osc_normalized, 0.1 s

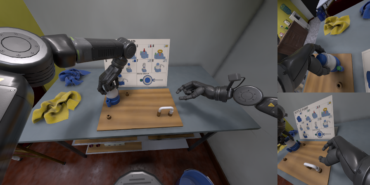R 467 -226 115, 0 82 -57, 100 1 0, 13, tips 15 27 124, 15 67 126, 7 44 74, -10 40 66, -21 39 60. L 535 125 103, 1 0 -100, 55 -84 0, 55, tips 15 -11 124, 24 -81 125, 7 -82 125, -10 -40 66, -22 -39 59. Base. Head -3 37. Camera 151 -6 462, 70 -4 -71, -5 -100 0

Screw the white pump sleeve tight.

[0.000, 0.000, 0.000, 0.000, 0.000, 0.000, 0.74, 0.000, 0.000, 0.000, 0.000, 0.000, 0.000, 0.000, 0.000, 0.000, 0.000, 0.000, 0.000, 0.000, 0.000, 0.000, 0.004, 0.001, -0.007, 0.000, 0.000, 0.000, 0.05, 0.000, -0.092, -0.006, -0.006, 0.036, 0.000, 0.000, 0.026, -0.006, 0.000, 0.000, 0.000, 0.000, 0.000, 0.000, 0.000, 0.000, 0.000, 0.000, 0.000]
